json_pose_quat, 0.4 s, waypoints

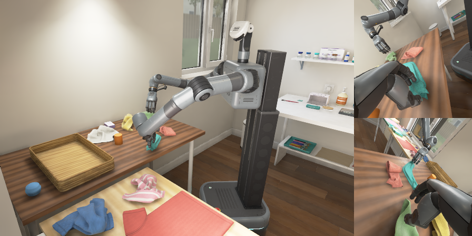R 584 -282 841, 0 1 -100, 22 98 1, 40, tips 17 18 124, 26 76 124, 6 75 125, -15 75 121. L 583 135 781, -2 -9 -100, 22 97 -9, 36, tips 17 -21 123, 26 -73 125, 6 -73 125, -15 -74 121. Base. Camera 510 1284 1378, -6 -93 -36, -100 6 2
{"right": {"position": [0.584, -0.282, 0.841], "rotation": [0.002, -0.110, -0.994, -0.004], "gripper": 0.040, "thumb": [0.017, 0.018, 0.124], "index": [0.026, 0.076, 0.124], "middle": [0.006, 0.075, 0.125], "ring": [-0.015, 0.075, 0.121]}, "left": {"position": [0.583, 0.135, 0.781], "rotation": [0.003, -0.109, -0.993, 0.045], "gripper": 0.036, "thumb": [0.017, -0.021, 0.123], "index": [0.026, -0.073, 0.125], "middle": [0.006, -0.073, 0.125], "ring": [-0.015, -0.074, 0.121]}, "base": [0.000, 0.000, 0.000]}

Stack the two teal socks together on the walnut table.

{"right": {"rotation": [0.000, -0.116, -0.993, -0.004], "ring": [-0.015, 0.076, 0.121]}, "left": {"position": [0.584, 0.135, 0.777], "rotation": [0.002, -0.108, -0.993, 0.045], "gripper": 0.035, "thumb": [0.017, -0.020, 0.124], "index": [0.026, -0.072, 0.125]}}
